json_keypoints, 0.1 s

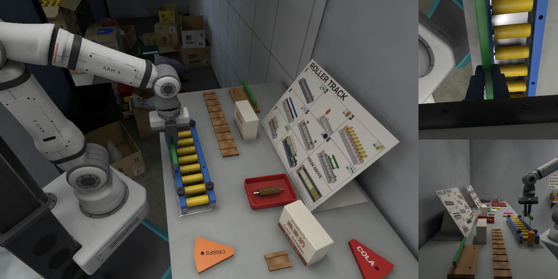R 260 -162 111, -2 2 -100, 73 -69 -3, 11. Base. Camera -152 -588 683, 60 41 -69, 56 -83 -1
{"arm": {"points": [262.6, -165.0, 230.9, 249.1, -151.9, 111.4, 271.4, -173.0, 110.5]}, "base": [0.0, 0.0, 0.000]}

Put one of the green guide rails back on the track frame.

{"arm": {"points": [261.0, -164.7, 229.7, 252.6, -155.4, 110.0, 267.5, -169.4, 109.6]}, "base": [0.1, -0.1, 0.001]}
